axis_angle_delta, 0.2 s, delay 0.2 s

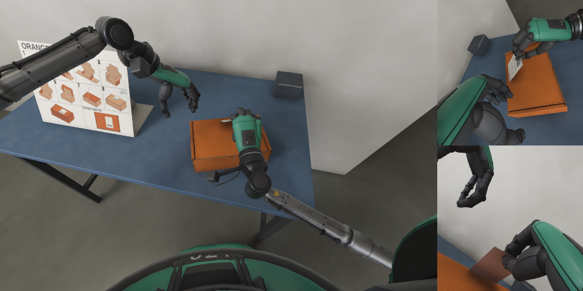R 478 -92 161, 87 2 -50, 50 1 87, 0, tips 15 41 123, 20 50 125, 4 53 125, -12 49 120, -27 49 109. L 486 68 206, -11 8 -99, -38 92 11, 59, tips 15 -10 124, 21 -83 125, 4 -84 125, -13 -85 122, -27 -83 111. Base. Head -5 50. Camera 105 -7 549, 59 -6 -81, -9 -100 1

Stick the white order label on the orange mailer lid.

right position: -2.2 -0.2 -3.0; rotation: -0.03 1.00 0.00 12.6; thumb: 0.2 1.4 -0.6; index: -0.1 -1.3 -0.6; middle: 0.0 -0.5 -0.2; ring: 0.0 0.1 0.1; little: 0.0 0.0 0.0
left position: 0.6 -3.1 -1.8; rotation: 0.07 0.22 -0.97 4.1; gripper: 5.9; thumb: 0.0 0.0 0.0; index: 0.0 0.0 0.0; middle: 0.0 0.0 0.0; ring: 0.0 0.0 0.0; little: -0.1 -0.3 -0.1
base: 0.0 0.0 0.0
head: 0.1 0.0
